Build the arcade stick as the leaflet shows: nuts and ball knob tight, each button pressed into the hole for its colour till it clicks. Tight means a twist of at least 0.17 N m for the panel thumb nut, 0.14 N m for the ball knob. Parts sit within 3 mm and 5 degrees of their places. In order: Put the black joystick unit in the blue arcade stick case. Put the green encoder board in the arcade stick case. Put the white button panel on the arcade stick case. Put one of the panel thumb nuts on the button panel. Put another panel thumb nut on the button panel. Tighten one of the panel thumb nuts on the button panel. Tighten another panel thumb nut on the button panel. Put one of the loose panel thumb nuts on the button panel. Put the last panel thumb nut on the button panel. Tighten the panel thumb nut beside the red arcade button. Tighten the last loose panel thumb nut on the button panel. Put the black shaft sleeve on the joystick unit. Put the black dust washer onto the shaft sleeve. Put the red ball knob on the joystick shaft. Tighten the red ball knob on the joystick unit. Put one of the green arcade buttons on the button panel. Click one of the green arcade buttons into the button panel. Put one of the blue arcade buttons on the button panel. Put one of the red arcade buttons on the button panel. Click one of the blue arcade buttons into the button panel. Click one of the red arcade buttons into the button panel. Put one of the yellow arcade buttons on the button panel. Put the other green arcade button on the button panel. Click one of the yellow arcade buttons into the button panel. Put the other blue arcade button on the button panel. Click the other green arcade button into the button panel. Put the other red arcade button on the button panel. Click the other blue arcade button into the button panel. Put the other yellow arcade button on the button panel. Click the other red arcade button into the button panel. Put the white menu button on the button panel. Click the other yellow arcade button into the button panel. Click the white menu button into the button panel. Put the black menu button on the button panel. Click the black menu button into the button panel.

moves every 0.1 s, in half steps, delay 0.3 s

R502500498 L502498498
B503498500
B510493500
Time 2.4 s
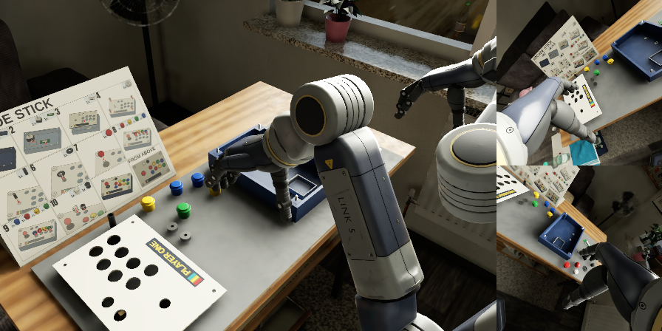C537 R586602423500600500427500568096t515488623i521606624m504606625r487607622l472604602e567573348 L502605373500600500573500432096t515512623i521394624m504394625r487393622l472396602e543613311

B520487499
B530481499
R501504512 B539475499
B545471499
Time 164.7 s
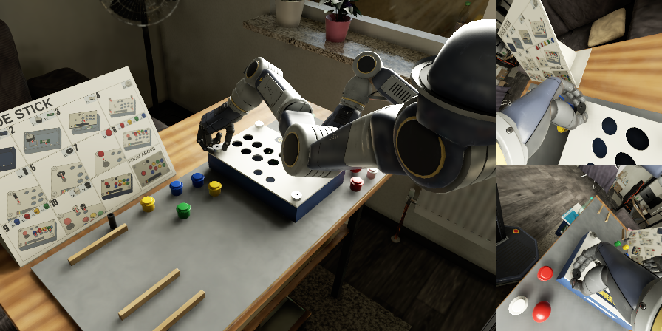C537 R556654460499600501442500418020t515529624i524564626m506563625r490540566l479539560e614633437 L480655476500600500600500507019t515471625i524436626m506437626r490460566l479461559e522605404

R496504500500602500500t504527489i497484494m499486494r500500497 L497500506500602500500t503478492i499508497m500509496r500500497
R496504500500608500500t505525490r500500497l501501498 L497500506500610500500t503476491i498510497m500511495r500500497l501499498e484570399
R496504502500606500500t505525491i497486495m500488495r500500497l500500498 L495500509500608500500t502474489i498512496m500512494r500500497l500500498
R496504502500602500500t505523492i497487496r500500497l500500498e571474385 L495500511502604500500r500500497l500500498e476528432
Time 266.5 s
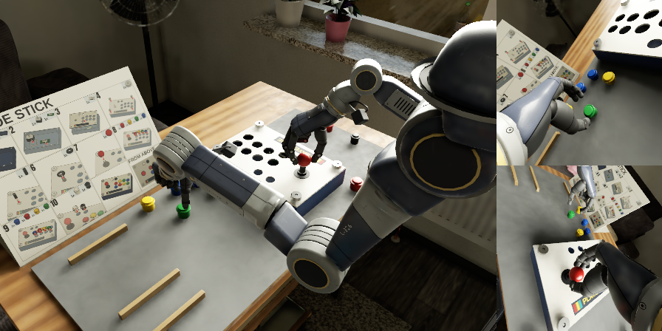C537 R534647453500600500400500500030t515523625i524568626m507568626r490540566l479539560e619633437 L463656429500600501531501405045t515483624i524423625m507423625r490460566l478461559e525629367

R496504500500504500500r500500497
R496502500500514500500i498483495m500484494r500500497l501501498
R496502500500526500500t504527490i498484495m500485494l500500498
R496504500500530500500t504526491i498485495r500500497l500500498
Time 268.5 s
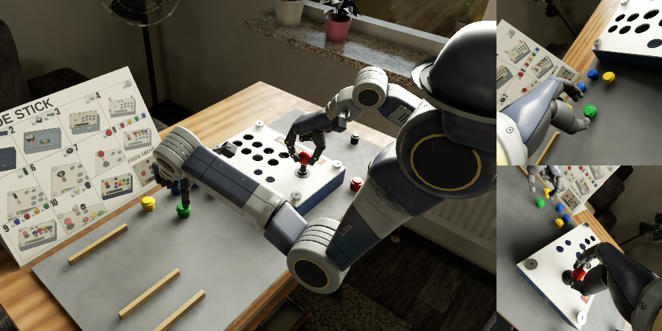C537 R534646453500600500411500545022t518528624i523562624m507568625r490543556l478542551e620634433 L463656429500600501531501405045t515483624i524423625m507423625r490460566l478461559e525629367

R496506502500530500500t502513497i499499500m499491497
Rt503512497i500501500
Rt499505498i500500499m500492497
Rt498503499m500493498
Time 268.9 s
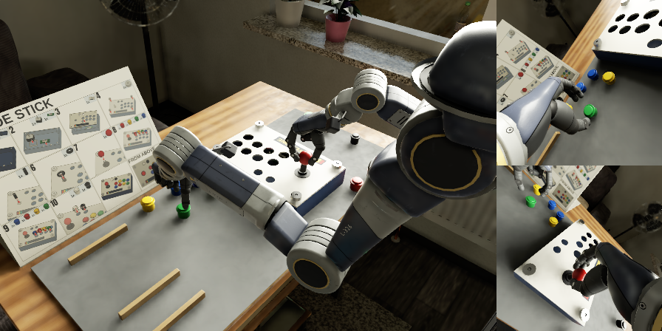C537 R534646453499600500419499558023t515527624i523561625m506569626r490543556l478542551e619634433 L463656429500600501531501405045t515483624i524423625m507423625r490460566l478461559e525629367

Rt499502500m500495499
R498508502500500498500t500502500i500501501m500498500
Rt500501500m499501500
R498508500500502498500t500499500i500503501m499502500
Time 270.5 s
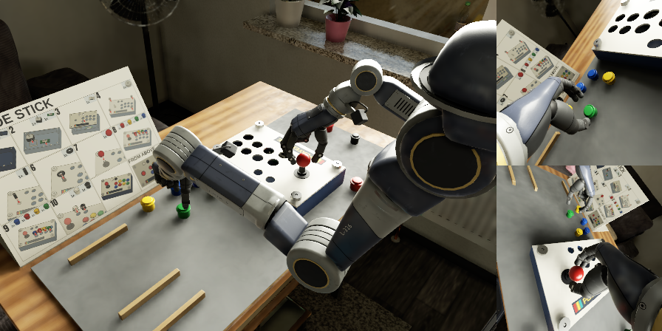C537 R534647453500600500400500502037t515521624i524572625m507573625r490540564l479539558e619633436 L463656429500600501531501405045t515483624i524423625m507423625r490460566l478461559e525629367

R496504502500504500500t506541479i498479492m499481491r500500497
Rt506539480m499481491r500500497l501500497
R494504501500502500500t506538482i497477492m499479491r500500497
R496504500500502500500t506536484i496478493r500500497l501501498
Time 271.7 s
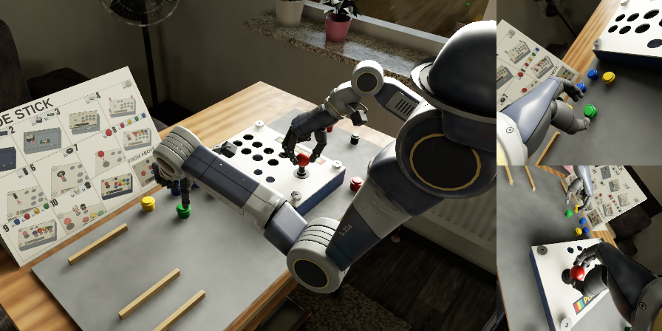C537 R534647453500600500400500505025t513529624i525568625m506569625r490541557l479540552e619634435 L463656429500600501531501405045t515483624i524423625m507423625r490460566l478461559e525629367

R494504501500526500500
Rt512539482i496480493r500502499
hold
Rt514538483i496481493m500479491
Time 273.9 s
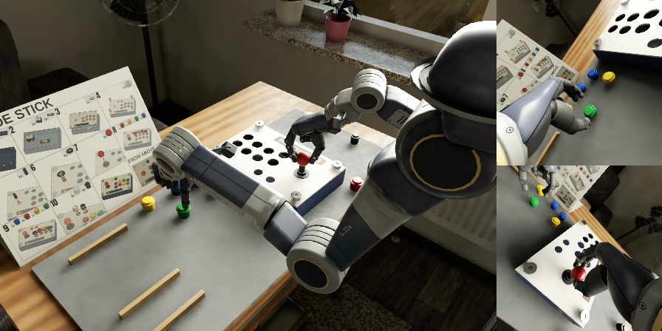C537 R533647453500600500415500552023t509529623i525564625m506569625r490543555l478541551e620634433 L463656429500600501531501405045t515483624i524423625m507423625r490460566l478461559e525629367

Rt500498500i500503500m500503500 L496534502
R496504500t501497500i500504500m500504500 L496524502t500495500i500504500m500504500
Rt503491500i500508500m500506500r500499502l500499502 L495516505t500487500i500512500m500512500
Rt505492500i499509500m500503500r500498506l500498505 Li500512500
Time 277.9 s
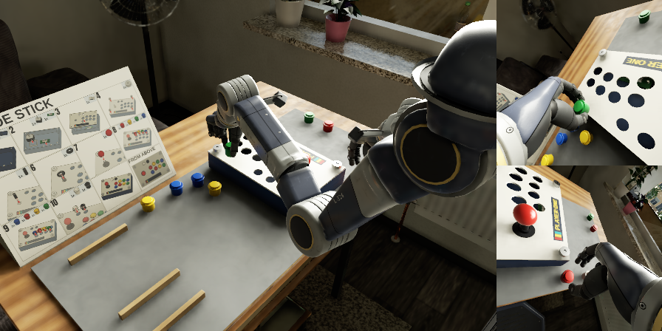C537 R570656455500600500478500597045t514517624i523577626m506577625r490540566l478539560e639626399 L490648464500600499529499404023t515471624i523434625m506433625r490458556l478458551e525624380

L506524517
L499524508
L497516506
hold
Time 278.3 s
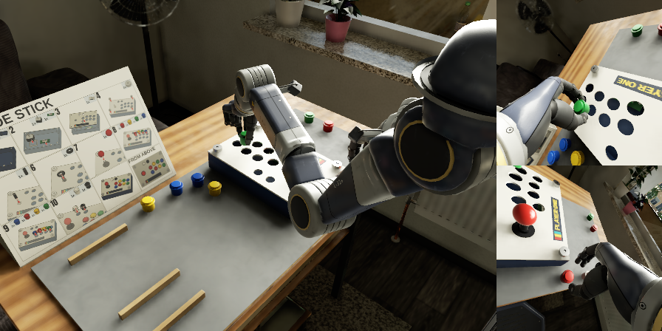C537 R570656455500600500478500597045t514517624i523577626m506577625r490540566l478539560e640626399 L499648476500600499527499404023t515471624i523434625m506433625r490458556l478458551e526621386

hold
hold
L495506505
hold
hold
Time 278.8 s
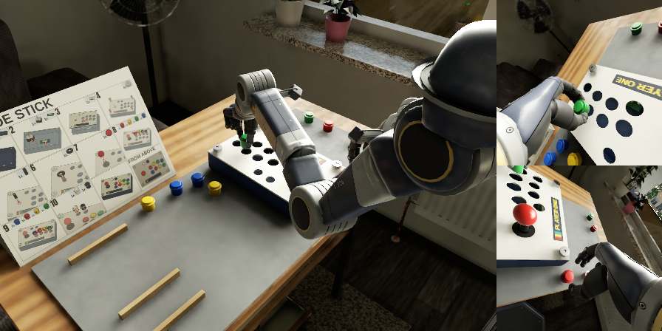C537 R570656455500600500478500597045t514517624i523577626m506577625r490540566l478539560e640626399 L499650476500600499527499404023t515471624i523434625m506433625r490458556l478458551e526622386

L497506506
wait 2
L497510506
L499514506
L499518506
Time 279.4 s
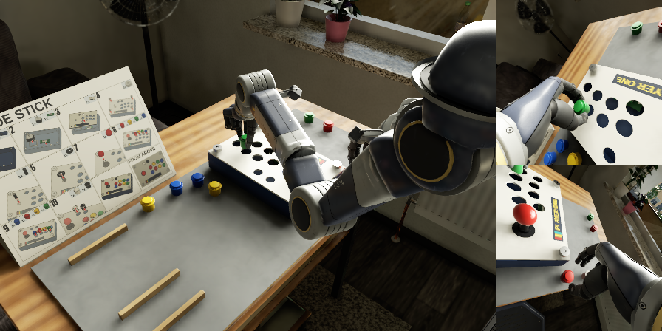C537 R570656455500600500478500597045t514517624i523577626m506577625r490540566l478539560e640626399 L499650476500600499527499404023t515471624i523434625m506433625r490458556l478458551e526622386

L497518506
L495518507
L497516506
L497518504
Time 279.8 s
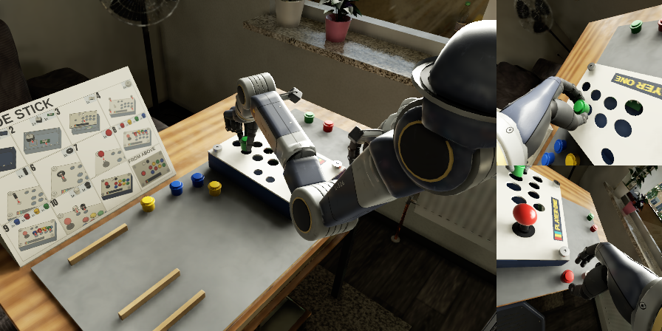C537 R570656455500600500478500597045t514517624i523577626m506577625r490540566l478539560e640626399 L499652476500600499527499404023t515471624i523434625m506433625r490458556l478458551e526622385

L497518504
hold
L497508506
hold
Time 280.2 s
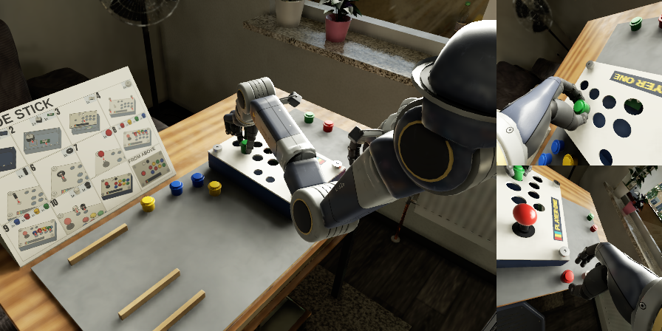C537 R570656455500600500478500597045t514517624i523577626m506577625r490540566l478539560e640626399 L499654476500600499527499404023t515471624i523434625m506433625r490458556l478458551e527622385

hold
Lt500493499i500504499m500504499r500499500
L495506507500502500500t500498500i500501500m500501500
Lt500501500i500499500m500499500r500501500
L497504506500500500500t500502500i500498500m500498500r500501500
L497504506t500503500i500496500m500497500
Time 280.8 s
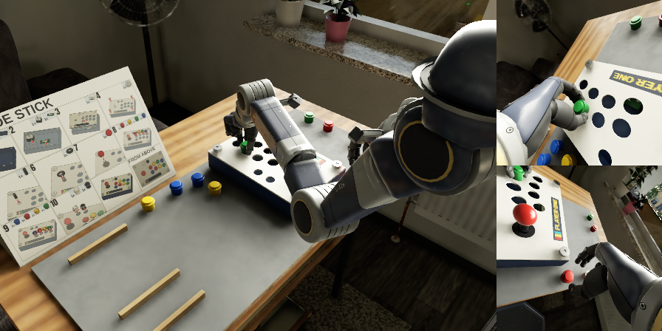C537 R570656455500600500478500597045t514517624i523577626m506577625r490540566l478539560e640626399 L499655476500600499527499404023t515471624i523434625m506433625r490458556l478458551e527622385

Lt500504500i500495500m500496500
L497502506r500500501l500501501
L497500506r500500502
L497496506t500501500r500502503l500501501
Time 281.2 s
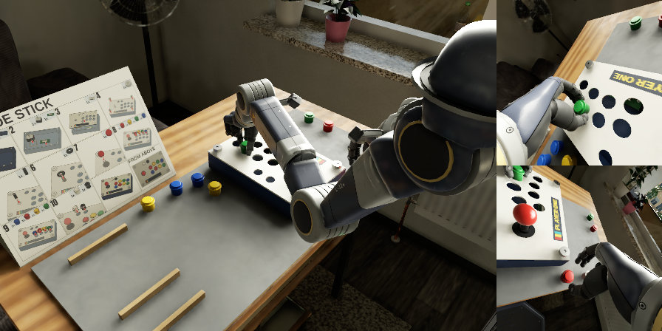C537 R570656455500600500478500597045t514517624i523577626m506577625r490540566l478539560e640626399 L499655476500600500527500404028t515474624i523431625m506431625r490458556l478458551e527622385

L497494504t500495500i500505500m500504500r500501509l501502508
L497496504i500512500m500511500r500501508
L497498506t500495500
Lt500496500i500506500m500505500
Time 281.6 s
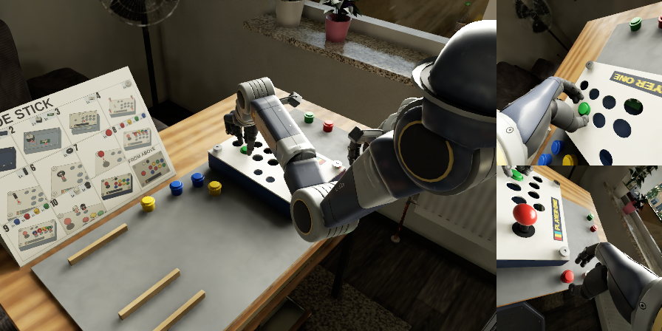C537 R570656455500600500478500597045t514517624i523577626m506577625r490540566l478539560e640626399 L499654476500600500527500404035t515477624i523428625m506428625r490459558l478459552e527622385

Lt500496500i500502500m500502500
L495508507t500496500m500501500
L495510505t500498499i500502499m500502499
L497512504t501494499i500504499m500504499r500500498l500500499
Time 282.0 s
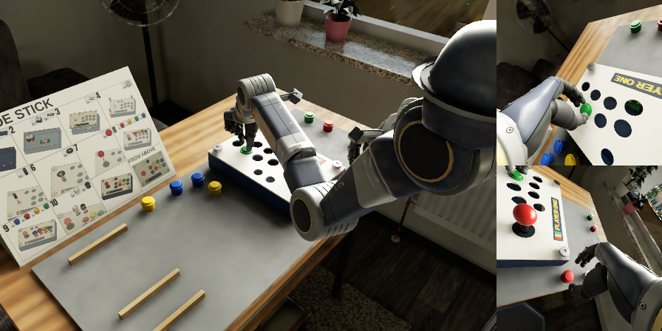C537 R570656455500600500478500597045t514517624i523577626m506577625r490540566l478539560e640626399 L499652476500600500527500404018t515472624i523439626m506438625r490460566l479461559e527622385

L497516506t500499500i500499500m500501500r499500500l501500500
L497520506i500498501m500499501r500500501
L497522506r500500501l500500501
L497526504m500497501
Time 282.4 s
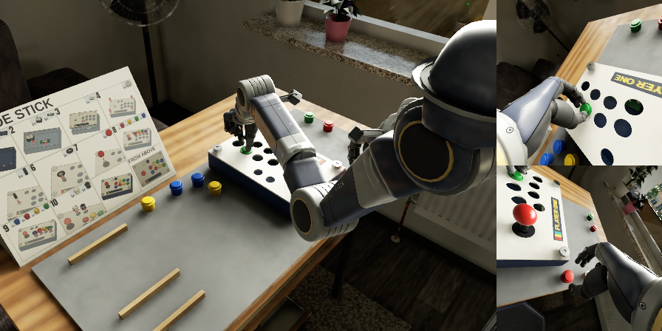C537 R570656455500600500478500597045t514517624i523577626m506577625r490540566l478539560e640626399 L499653476500600500527500404012t515467624i524441625m506440625r490460566l479461559e527622385

L498528504m500496502
Lm500495503
Lm501494503
Lm501493504
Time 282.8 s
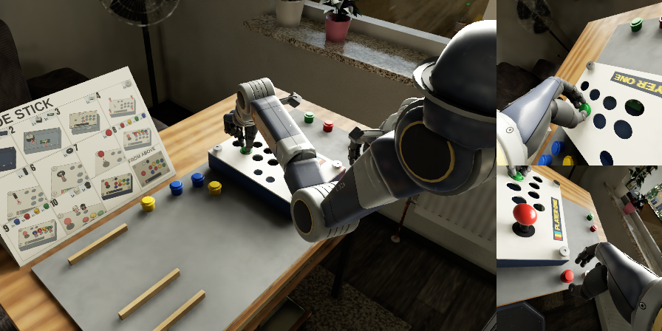C537 R570656455500600500478500597045t514517624i523577626m506577625r490540566l478539560e639626399 L499654477500600501527501404011t515467624i524439626m506443623r490460566l479461560e527622385

Lm501492504
L498522502t500504501i500496500m501487505
L498502502t500515500i500488499m501475504
L492478499t500521500i500485499m500469503
L464468488500508498500t500514500i500489500m500479501
R494504499 L436472471500516500500t500504500m499500499
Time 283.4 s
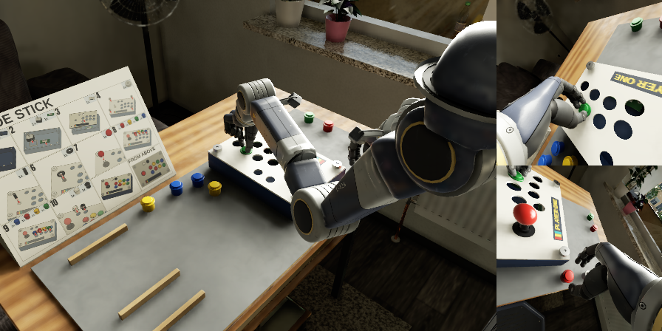C537 R570656455500600500478500597045t514517624i523577626m506577625r490540566l478539560e639626400 L499654477499600501527501404012t515467624i524438626m506442623r490460566l478461560e527622385

L421488459500518500500m500508499
L416502458500518500500t500498500m500508499
L414514458500518500500
L417520462500518500500
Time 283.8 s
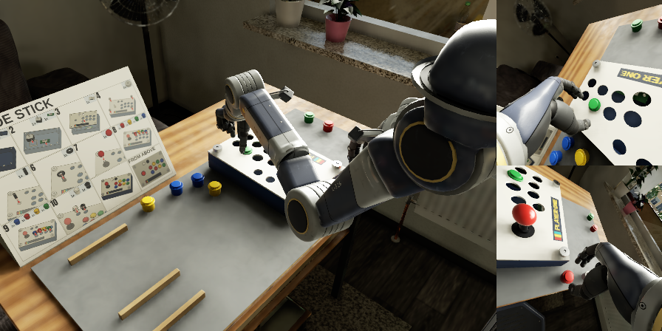C537 R570656455500600500478500597045t514517624i523577626m506577625r490540566l478539560e639626399 L493648472500600500522500402051t515485625i524424626m507415626r490460566l478461560e524621384

L430524470500516500500
L447530478498512498500
L469532490
L486532500500502500500
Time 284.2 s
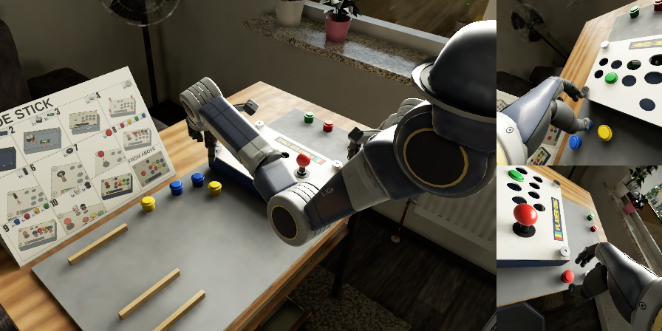C537 R570656455500600500478500597045t514517624i523577626m506577625r490540566l478539560e640626399 L475649462500600500508500400045t515484625i524423626m506423625r490460566l478461560e516619382

L493528505500502500500
L495522507
hold
hold
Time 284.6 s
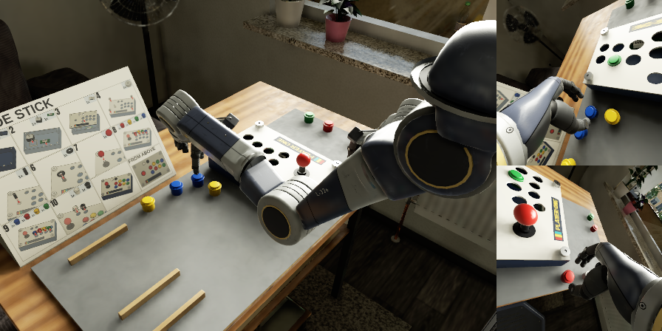C537 R570656455500600500478500597045t514517624i523577626m506577625r490540566l478539560e640626399 L469654458500600500503500400045t515484625i524423626m506423625r490460566l478461560e513618381

hold
hold
hold
L495508505
L495506505
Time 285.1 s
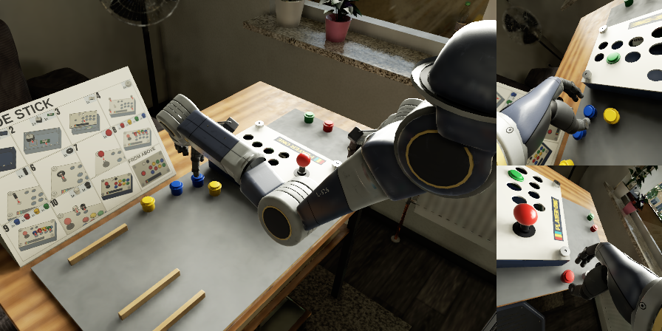C537 R570656455500600500478500597045t514517624i523577626m506577625r490540566l478539560e640626399 L469656458500600500502500400045t515484625i524423626m506423625r490460566l478461560e513618381

hold
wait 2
L493528507
L493548505
L493558505
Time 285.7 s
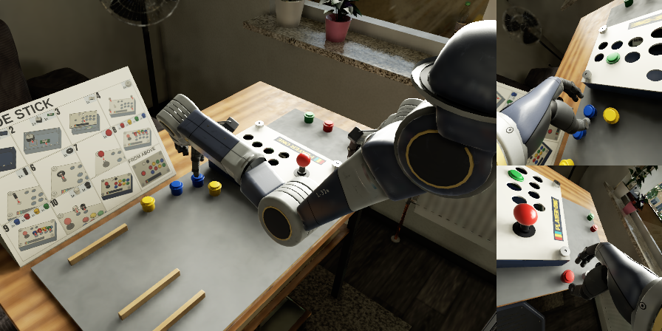C537 R570656455500600500478500597045t514517624i523577626m506577625r490540566l478539560e640626399 L469656457500600500502500400045t515484625i524423626m506423625r490460566l478461560e513618381

L495558505
L497548504498500498500
L496536502t500496500i500505500m500504500
L496526502t500488500i500513500m500512500
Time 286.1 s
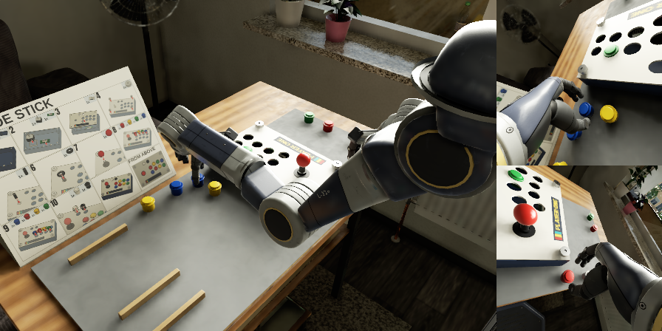C537 R570656455500600500478500597045t514517624i523577626m506577625r490540566l478539560e640626399 L468663458500600500502500400045t515484625i524423626m506423625r490460566l478461560e514619380

L496522502m500512500
Lt500495500i500507500m500506500
Lt500499500
Lt500495499i500503499m500502499r500500499l500500499
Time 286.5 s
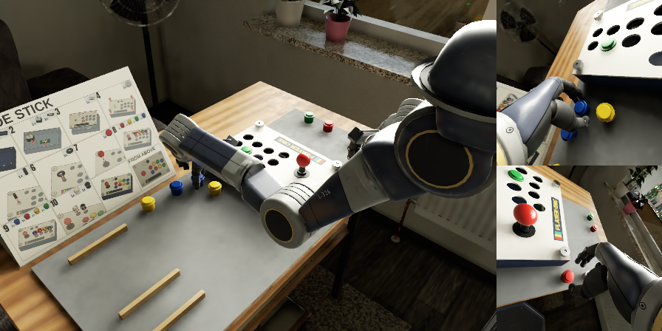C537 R570656455500600500478500597045t514517624i523577626m506577625r490540566l478539560e640626399 L468667457500600500502500400030t515476625i524432626m507431626r490460566l478461560e514619380

Lt501490497i499505498m500504498r500500497l501500497
Lt501488497i499506498m500505498
Lr500500497l501499497
L497510504i499507498m499506498r500500497l501500497
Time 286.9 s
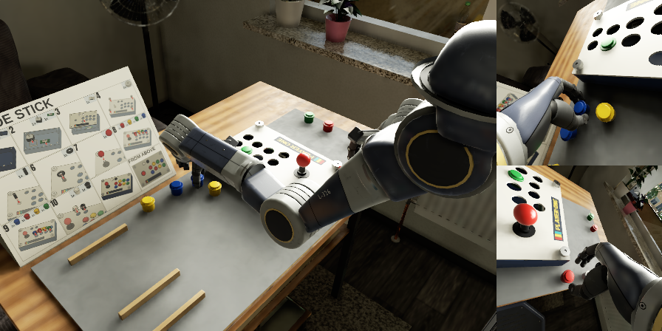C537 R570656455500600500478500597045t514517624i523577626m506577625r490540566l478539560e640626399 L468667457500600500502500400024t515474625i524435626m507434625r490460566l478461559e514619380

L497502504r500500497l500500498
L495490505r500500497l500500498
L495482505
L495476507t501489497r500499497l500499498
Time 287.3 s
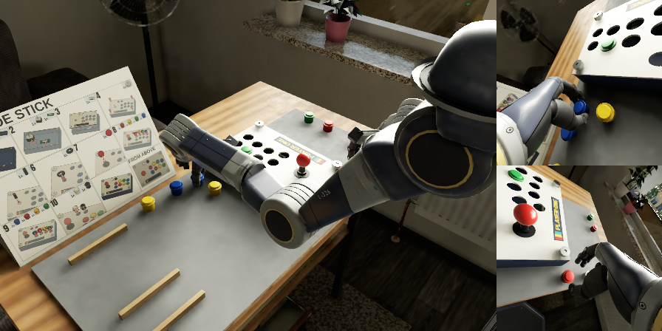C537 R570656455500600500478500597045t514517624i523577626m506577625r490540566l478539560e640626399 L468666457500600500502500400023t515473624i524436625m506435625r490460561l479460555e514619380

L495478507
L493488507500500500500
Lr500499499l500499498
hold
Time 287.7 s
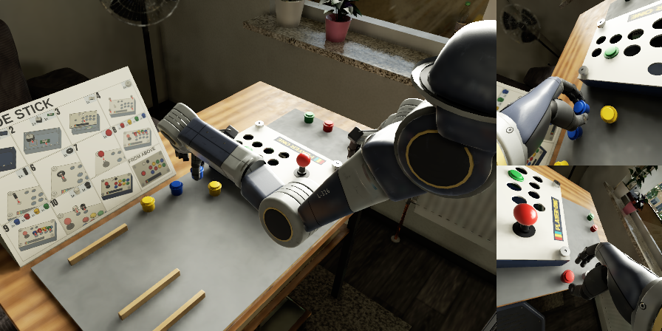C537 R570656455500600500478500597045t514517624i523577626m506577625r490540566l478539560e640626399 L468660457500600500502500400022t515473624i524436625m506435625r490460558l479460553e514619380

hold
L499484510r499499499
L506458517
L522448534500502500500
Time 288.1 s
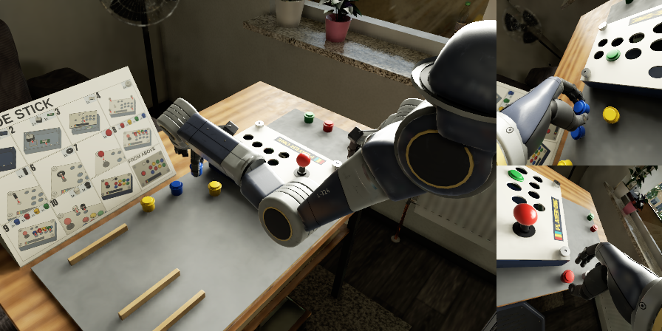C537 R570656455500600500478500597045t514517624i523577626m506577625r490540566l478539560e640626399 L468658457500600500502500400022t515473624i524436625m506435625r490459557l478459551e513618381

L538448552
L551462568500502500500
L555480576500504498500
L558498578
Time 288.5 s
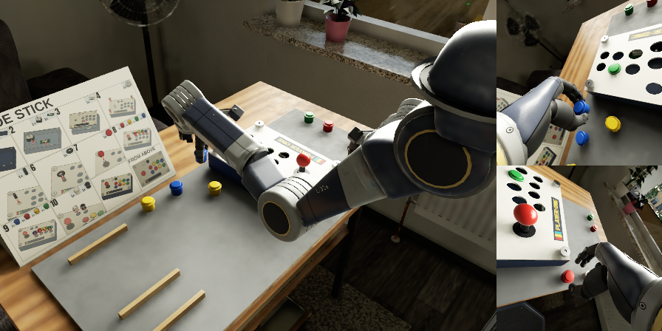C537 R570656455500600500478500597045t514517624i523577626m506577625r490540566l478539560e640626399 L473648462500600500501500400022t515473624i524436625m506435625r490458556l478458551e513617382

L557512576498502500500
L548526565
L534534550
L516540528
